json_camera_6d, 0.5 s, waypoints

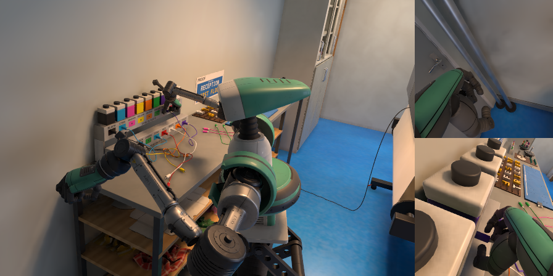R -229 -141 1871, -38 77 51, 49 -30 82, 13, tips 17 27 106, 17 67 107, 6 43 73, -10 39 64, -22 39 58. L -351 167 892, -31 81 51, 93 14 34, 13, tips 17 -27 107, 17 -67 108, 6 -44 74, -10 -40 66, -21 -39 60. Base. Camera 756, 9 -92 -39
{"right": {"position": [-0.229, -0.141, 1.871], "rotation": [-0.783, -0.562, 0.266, 0.492, -0.297, 0.818], "gripper": 0.013, "thumb": [0.017, 0.027, 0.106], "index": [0.017, 0.067, 0.107], "middle": [0.006, 0.043, 0.073], "ring": [-0.010, 0.039, 0.064], "little": [-0.022, 0.039, 0.058]}, "left": {"position": [-0.351, 0.167, 0.892], "rotation": [-0.200, -0.576, 0.792, 0.931, 0.140, 0.337], "gripper": 0.013, "thumb": [0.017, -0.027, 0.107], "index": [0.017, -0.067, 0.108], "middle": [0.006, -0.044, 0.074], "ring": [-0.010, -0.040, 0.066], "little": [-0.021, -0.039, 0.060]}, "base": [0.000, 0.000, 0.000]}

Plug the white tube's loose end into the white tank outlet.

{"right": {"position": [-0.222, -0.144, 1.864], "rotation": [-0.782, -0.566, 0.262, 0.492, -0.301, 0.817], "gripper": 0.013, "thumb": [0.017, 0.027, 0.106], "index": [0.017, 0.066, 0.107], "middle": [0.006, 0.044, 0.073], "ring": [-0.010, 0.039, 0.065], "little": [-0.021, 0.039, 0.060]}, "left": {"position": [-0.351, 0.167, 0.892], "rotation": [-0.202, -0.579, 0.790, 0.931, 0.138, 0.339], "gripper": 0.013, "thumb": [0.017, -0.027, 0.106], "index": [0.017, -0.067, 0.107], "middle": [0.006, -0.044, 0.074], "ring": [-0.010, -0.040, 0.065], "little": [-0.021, -0.039, 0.059]}, "base": [0.000, 0.000, 0.000]}
